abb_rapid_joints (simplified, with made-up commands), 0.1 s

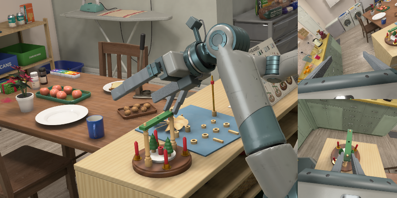R joints 57 30 -46 89 -94 75 -36, 697 -60 189, 13 71 -69, 98 -18 0, 29. L joints -9 74 64 129 -98 91 0, 459 554 491, 86 1 -52, -21 -91 -36, 128. Torso joints 747. Base. Camera -104 1473 876, 47 -81 -35, -88 -47 -9
T_ROB_R: MoveAbsJ [57.5,30.0,-45.9,88.7,-93.6,74.8,-36.4], v10, fine, tool0;
T_ROB_R: g_MoveTo 29.2;
T_ROB_L: MoveAbsJ [-8.9,74.3,64.2,129.1,-98.0,90.6,0.0], v10, fine, tool0;
T_ROB_L: g_MoveTo 128.0;
Set_torso [746.5];
Set_base [0.0,0.0,0.0];

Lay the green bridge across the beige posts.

T_ROB_R: MoveAbsJ [58.2,30.0,-46.6,89.3,-94.1,75.7,-35.1], v40, fine, tool0;
T_ROB_R: g_MoveTo 41.3;
T_ROB_L: MoveAbsJ [-8.7,74.2,64.6,129.1,-97.7,91.0,-0.1], v30, fine, tool0;
